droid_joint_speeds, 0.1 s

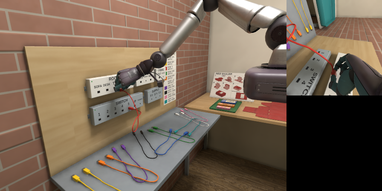R joints 21 59 42 100 -26 -19 -88, 666 180 1116, 80 -6 -60, 7 100 0, 3, tips 18 34 107, 19 59 109, 7 45 63, -10 43 56, -22 42 51. Torso joints 908. Base. Camera 79 723 1278, 61 -76 -24, -79 -62 -4

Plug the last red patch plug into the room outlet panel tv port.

[0.00, 0.00, 0.00, 0.00, 0.00, 0.00, 0.00, 1.00, 0.000, 0.000, 0.000, 0.000, 0.000, 0.000, 0.000, 0.000, 0.000, 0.000, 0.000, 0.000, 0.000, 0.000, 0.000, 0.000, 0.000, 0.000, 0.00]
